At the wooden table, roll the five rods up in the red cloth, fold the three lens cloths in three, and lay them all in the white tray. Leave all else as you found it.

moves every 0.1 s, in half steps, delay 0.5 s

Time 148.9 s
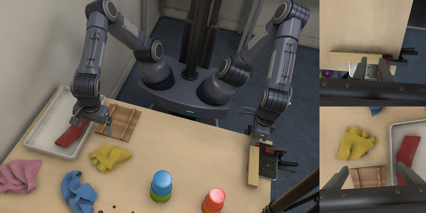C549 R460714402500600500404500529109e461643478 L606721403500600500527500596026e625628471

R503498498
hold
hold
hold
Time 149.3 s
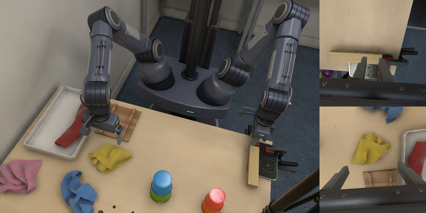C549 R468712394500600500405500530109e464646471 L606721403500600500527500596026e625628471

hold
R498502504500494500494
R495504503500486500500
R490506503500474500500
R488510503500466500500
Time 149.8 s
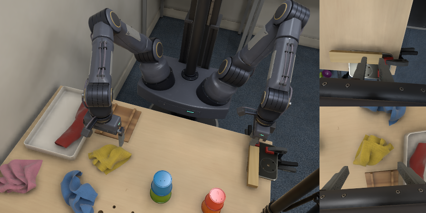C549 R469712393500600500405500530109e464646471 L606721403500600500527500596026e626628471

R484514505500462500500
R481518507500460500494
R476520507500460500500
R474524506500462500494
R474526506500460500500
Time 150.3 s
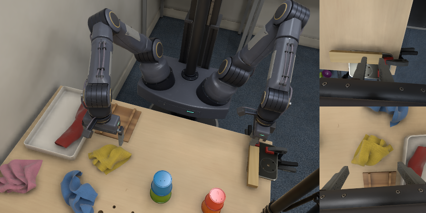C549 R467714393500600500401500514103e463647471 L606721403500600500527500596026e625628471

R474526506500460500494
R476526507499460498500
R476528507500460500494
R478530506498460501500
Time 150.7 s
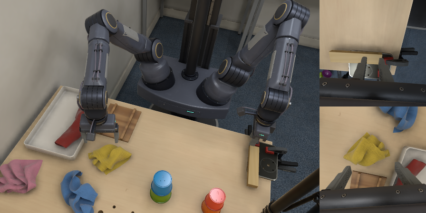C549 R463718394500600500401500489092e459649471 L606721403500600500527500596026e625628471

R484532505498460501494
R489532504500462500500e478520499
R492534502500462500494
R495536503500460500500
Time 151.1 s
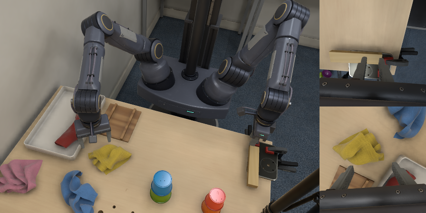C549 R458724395500600500408500461080e455651472 L606721403500600500527500596026e625628471

R499536503500460500494
R501534502500462500500
R501532502500466500494
R501530502500474500500
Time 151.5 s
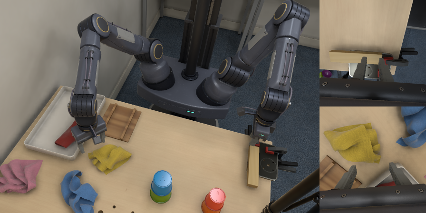C549 R454731395500600500425500434067e451655472 L606721403500600500527500596026e625628471

R501526502500482500500
R499520503
R498514501
R500510500
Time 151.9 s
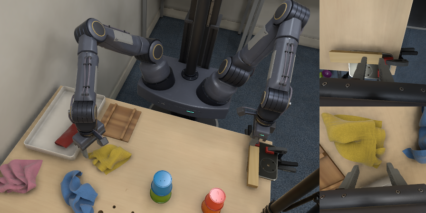C549 R454738396500600500444500417056e449658471 L606721403500600500527500596026e625628471

R501506502
R501502502
hold
hold
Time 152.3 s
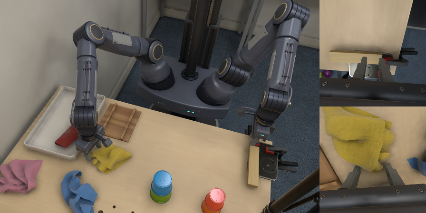C549 R454744396500600500454500411055e448660470 L606721403500600500527500596026e625628471

hold
R501500502498498501494
hold
R501498502500500500500
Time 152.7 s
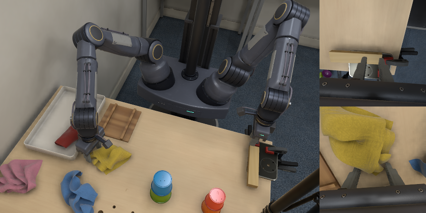C549 R454745396500600500453500412055e448661469 L606721403500600500527500596026e625628471

hold
hold
R499498503500500500494
hold
R501498502500500500494
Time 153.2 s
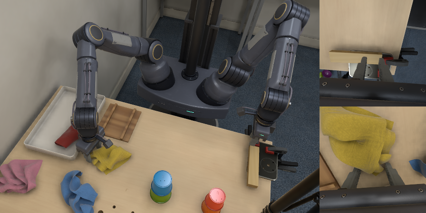C549 R454745396500600500454500411052e448660470 L606721403500600500527500596026e625628471

hold
R500500500500500500494
hold
R501498502500500500494
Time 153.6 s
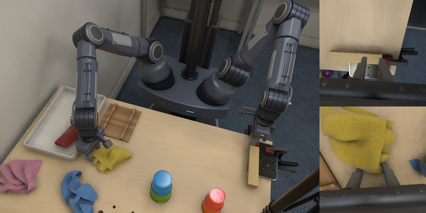C549 R454745396500600500454500411043e448661470 L606721403500600500527500596026e625628471

R501498502
R501498502500500500494
hold
R499498503498500501494
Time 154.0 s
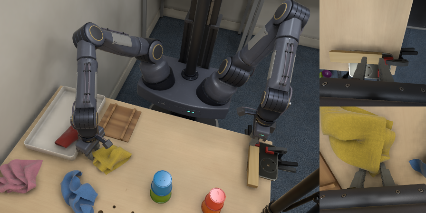C549 R454745395500600500454500411031e448661469 L606721403500600500527500596026e625628471

hold
R501498502500500500495
hold
R500500500499500498497
